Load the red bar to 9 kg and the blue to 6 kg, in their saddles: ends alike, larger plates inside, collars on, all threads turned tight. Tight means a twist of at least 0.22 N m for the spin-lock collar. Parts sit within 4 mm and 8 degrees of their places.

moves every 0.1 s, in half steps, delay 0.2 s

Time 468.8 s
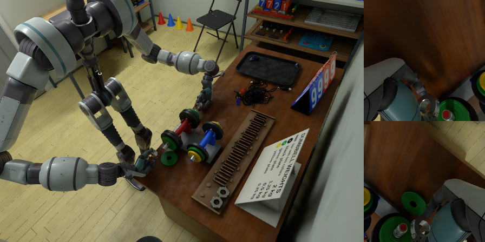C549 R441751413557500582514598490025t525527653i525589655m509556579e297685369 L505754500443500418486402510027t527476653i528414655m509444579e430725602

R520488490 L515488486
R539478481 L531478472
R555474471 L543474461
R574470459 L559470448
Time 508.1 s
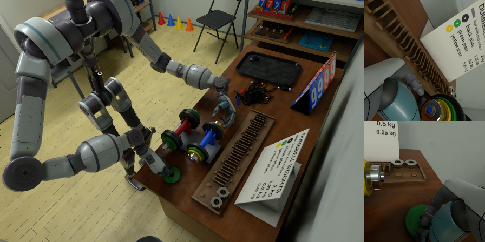C549 R461766400533593514538501408002t524541652i526572653m509555580e352673348 L533751464445501417429447546042t522485653i522399655m509446593e446730581

R512510496494518514500
R512510496494518514500
R512510496494516514500
R513510496495516512500
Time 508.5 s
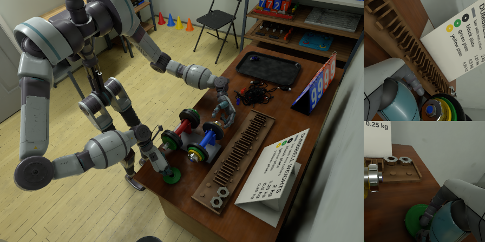C549 R462766400527596509530501405002t523541652i526572653m509555580e358675350 L533751464445501417429447546042t522485653i522399655m509446593e446730581

R513510496495516512500e546514513
R512512496495516513500
R513512496496516515500
R513512496496516515500
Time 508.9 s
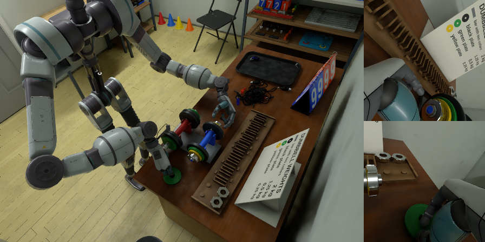C549 R463766400519598504519501402002t521541651i526572653m509555580e365677352 L533751464445501417429447546042t522485653i522399655m509446593e446730581

R513512496497516513500t506531487i503479490m500501499
R513504498499516512500t506527489i503483493
R510506497499518512500t502492504i496518507m499499514
R511506499499518512500t502496504i497515507
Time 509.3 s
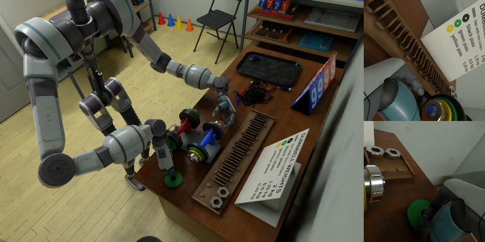C549 R465767399510599501508500400000t519549649i527561648m509556579e373680355 L534751464445501417429447546042t522485653i522399655m509446593e446730581

R511508499498518510500t502500503i498512506
R510512497500518509500t501504501e530510516
R509514496501518506500t501506500i499507504
R509514496502512504500t501506500i499506504
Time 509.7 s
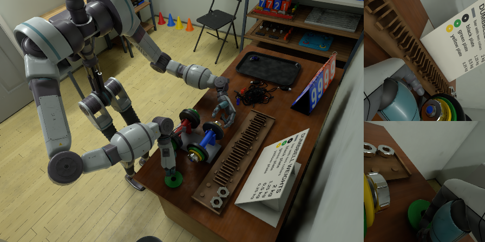C549 R467766399503600500496500400000t521545653i526564651m508554593e380682358 L533751464445501417429447546042t522485653i522399655m509446593e446730581

Ri499505503
Ri499503503
R502502499500500500500i499502503
Rt501508498i500502502 L504502498
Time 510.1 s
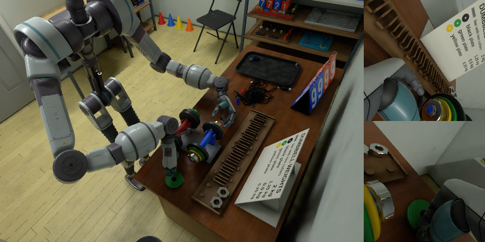C549 R468765398501600500487500401000t521547655i526563653m508555593e383683360 L533751464445501417429447546042t522485653i522399655m509446593e446730581

Rt502519494i502492496m501500497
Rt501506498i500502500m501500496
Rt501503499i500503501m500500498
Ri499504501m500500501
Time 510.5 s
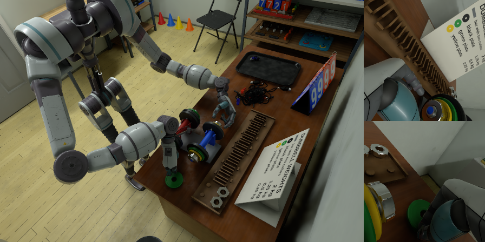C549 R469765398501600500487500401000t520548654i526562654m508555593e383683360 L534751464445501417429447546042t522485653i522399655m509446593e446730581

Rm500500502
Rt501503499i500503501m500500502
R499504498
hold
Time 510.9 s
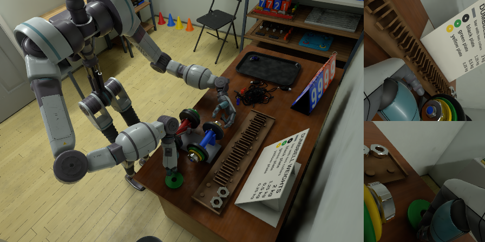C549 R469765398501600500487500401000t520547654i526563655m509555592e383683360 L534751464445501417429447546042t522485653i522399655m509446593e446730581

Rt501504499i500501500
hold
Rt501506498i500498499m500500499
Rt501506498m500500497
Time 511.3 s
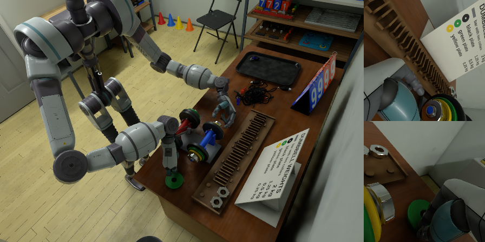C549 R469765398501600499487500401000t521548654i526565655m509554592e383683360 L534751464445501417429447546042t522485653i522399655m509446593e446730581

R498504501m500499496
R499498503m500500496
R500492500t501504499i500498500m500500497
R501490493501502502500t500496500i499505501m500501500
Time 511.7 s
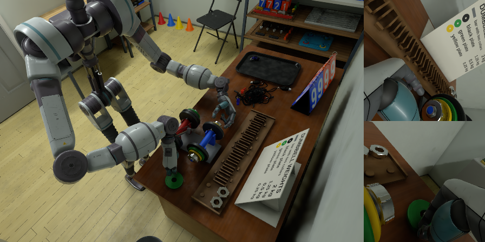C549 R469765398501600500487500401000t521549653i526565655m509554589e383683359 L534751464445501417429446546042t522485653i522399655m509446593e446730581

R502492486t501484500i498518501m500500504
R502496486501502502500t500477500i497524501m500500505
R502498486501502502500t500481500i497519499m500500504
hold
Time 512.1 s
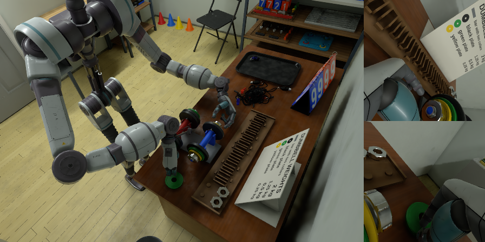C549 R469763396500600500486500401004t521541653i524576656m509554590e382682359 L534751464445501417429447546042t522485653i522399655m509446593e446730581

hold
Rt501499500
hold
Rt500501500
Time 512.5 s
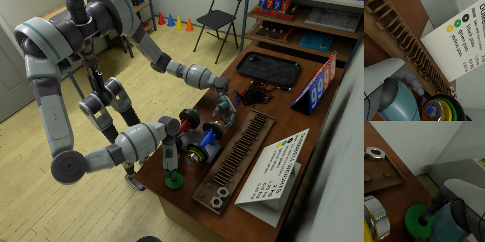C549 R469763395500600500485500401026t521526653i522590655m509555593e382682358 L534751464445501417429447546042t522485653i522399655m509446593e446730581

Rt500501500
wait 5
R500506500
R500514500
R500520500
R500520500500502500500
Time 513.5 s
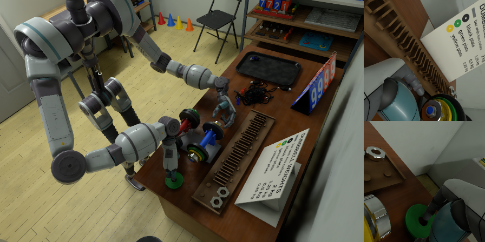C549 R469764395500600500485500401025t521527653i522590655m509555593e382682359 L534751464445501417429447546042t522485653i522399655m509446593e446730581

R500518500e504502503
R500516500
R500510500
hold
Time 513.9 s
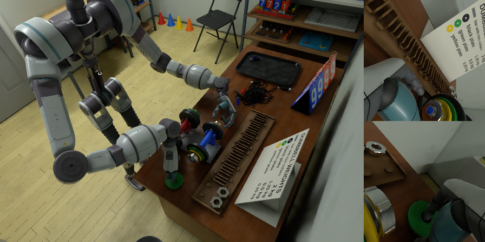C549 R469768395500600500485500401025t521527653i522590655m509555593e383683360 L534751464445501417429447546042t522485653i522399655m509446593e446730581

hold
Rt500502500i500498500
Rt500505500i501495500
hold
Rt500505500i501494500
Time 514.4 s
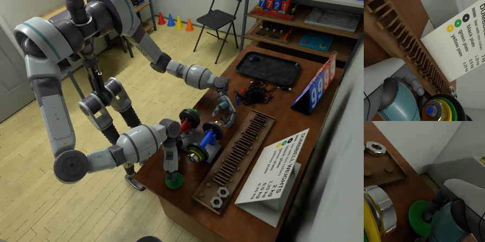C549 R469768395500600499485499401025t521527653i522590655m509555593e383683360 L534751464445501417429446546042t522485653i522399655m509446593e446730581

Rt500504500i501494500
Rt500501500i501493500
Rt500499500i501492500
Ri501491499
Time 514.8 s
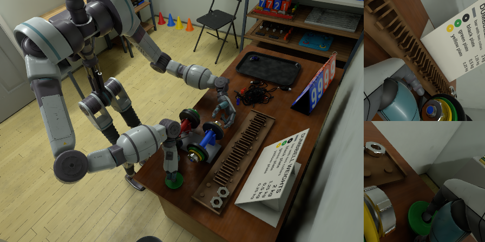C549 R469768395500600499484499401019t521532654i522588656m509555593e383683360 L534751464445501417429447546042t522485653i522399655m509446593e446730581

Ri501489499
Ri501490499
Ri501491500 L500500500
Rt500505499i501493498
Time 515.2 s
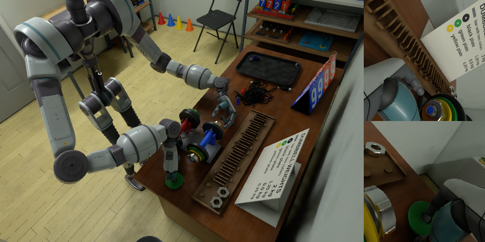C549 R469768395500600499484499401017t521531654i523582656m509555593e383683360 L534751464445501417429447546042t522485653i522399655m509446593e446730581

Rt501512498i502486496m500500497
Rt501518495i503480493m500499496
Rt502519495i504478493
Rt502519495m500500496
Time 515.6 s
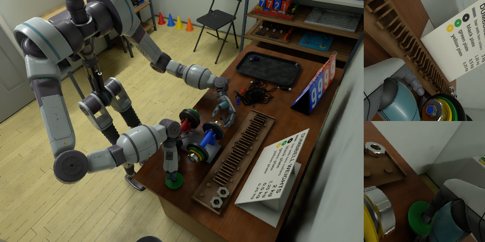C549 R469768395500600499484499401014t521533653i523580656m509555591e383683360 L533751464445501417429447546042t522485653i522399655m509446593e446730581

Rm500500496
Rm500500496
Rm500500496
hold
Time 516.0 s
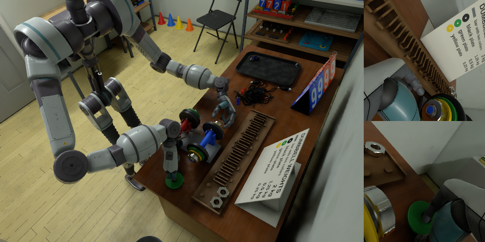C549 R469768395500600499484499401013t521533653i524580655m509554586e383683360 L533751464445501417429447546042t522485653i522399655m509446593e446730581

Rm500500496
hold
Rm500501497
hold
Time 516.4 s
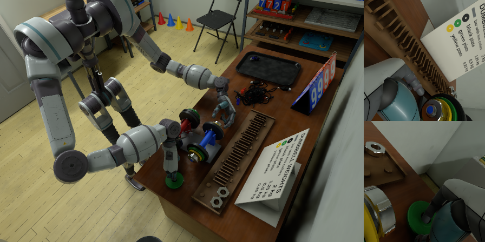C549 R469768395500600499484499401013t521533653i524580655m509554581e383683360 L533751464445501417429447546042t522485653i522399655m509446593e446730581

hold
R500502500504498500500
R499500498508498498500
R500496496513500498500
R500494496513500498500
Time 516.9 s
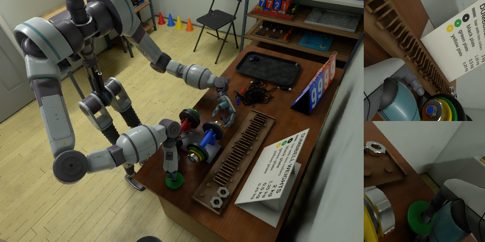C549 R469768395500600502485502401014t521533653i524579655m509555579e382683359 L534752464445501417429446546042t522485653i522399655m509446593e446730581

R500494496513500498500
R499498498513500498500t501509498i501490497
R498496496513500498500t501505499i500494498m500500501
R499494498513498498500m500500502
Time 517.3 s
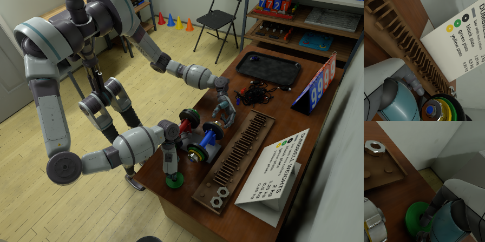C549 R469766394501600509484509402000t522543651i525570653m509555579e379682358 L533751464445501417429447546042t522485653i522399655m509446593e446730581

R499490494513500498500i500499500
R498490492514500497500t500503499i501496499
R497490490519500497500t499494503i498510504m500499512
R497490490521500497500t499497503i499507504
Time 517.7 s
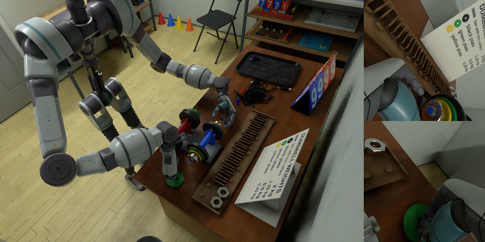C549 R469764394503598518485518403000t522545651i525565652m509555581e375680356 L534751464445501417429447546042t522485653i522399655m509446593e446730581

R498492492514500497500t499499503i499504503
Rt500504500i500496500
Rt500506500i501494500
R501500502t500501500i500498500
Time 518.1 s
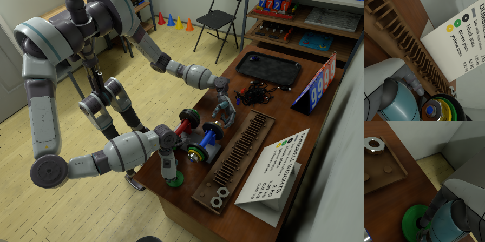C549 R469763392504596529485529406000t521543654i524571655m509554593e369678353 L534751464445501417429447546042t522485653i522399655m509446593e446730581

R502500504496500500500t500496500i499506500 L500500500
R501502506492500502500t500491500i499511499
R501504511487500502500t500489500i499513500 L500500500
R504502513483500502500t500489500i499512500
